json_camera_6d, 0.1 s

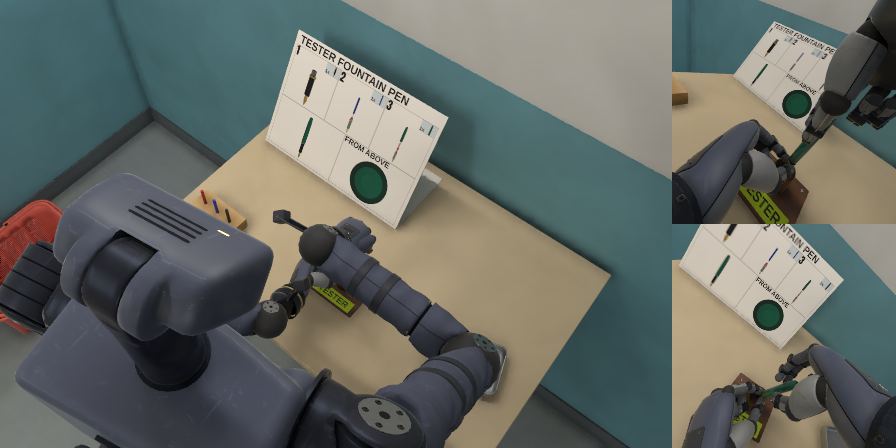R 19 59 1295, -1 52 85, 58 -69 43, 16, tips 16 32 124, 24 62 125, 7 64 125, -10 42 60, -21 41 55. L 14 102 1361, 84 7 54, 26 82 -51, 0, tips 15 -39 123, 16 -56 125, 7 -45 63, -10 -43 56, -22 -42 51. Base. Camera 1274, 0 -53 -85
{"right": {"position": [0.019, 0.059, 1.295], "rotation": [-0.812, -0.502, 0.298, 0.583, -0.689, 0.431], "gripper": 0.016, "thumb": [0.016, 0.032, 0.124], "index": [0.024, 0.062, 0.125], "middle": [0.007, 0.064, 0.125], "ring": [-0.010, 0.042, 0.060], "little": [-0.021, 0.041, 0.055]}, "left": {"position": [0.014, 0.102, 1.361], "rotation": [0.481, -0.566, -0.669, 0.261, 0.822, -0.507], "gripper": 0.000, "thumb": [0.015, -0.039, 0.123], "index": [0.016, -0.056, 0.125], "middle": [0.007, -0.045, 0.063], "ring": [-0.010, -0.043, 0.056], "little": [-0.022, -0.042, 0.051]}, "base": [0.000, 0.000, 0.000]}

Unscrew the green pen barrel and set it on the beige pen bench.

{"right": {"position": [0.019, 0.060, 1.295], "rotation": [-0.497, -0.733, 0.464, 0.868, -0.419, 0.267], "gripper": 0.012, "thumb": [0.015, 0.036, 0.125], "index": [0.024, 0.059, 0.126], "middle": [0.007, 0.063, 0.125], "ring": [-0.010, 0.040, 0.066], "little": [-0.021, 0.039, 0.060]}, "left": {"position": [0.015, 0.103, 1.361], "rotation": [0.481, -0.567, -0.669, 0.259, 0.820, -0.510], "gripper": 0.000, "thumb": [0.024, -0.072, 0.104], "index": [0.024, -0.021, 0.104], "middle": [0.007, -0.045, 0.063], "ring": [-0.010, -0.043, 0.056], "little": [-0.022, -0.042, 0.051]}, "base": [0.000, 0.000, 0.000]}
